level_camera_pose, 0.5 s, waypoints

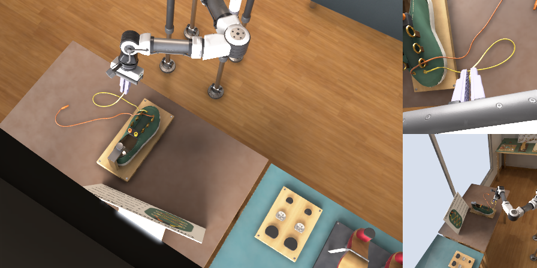R -167 1585 760, -14 93 -34, -89 4 46, 6. Base. Camera 1699, 7 93 35, 100 -8 0
R458896440486593466411504546006 B500500500

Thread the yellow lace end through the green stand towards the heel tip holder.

R458896440482592464415504553000
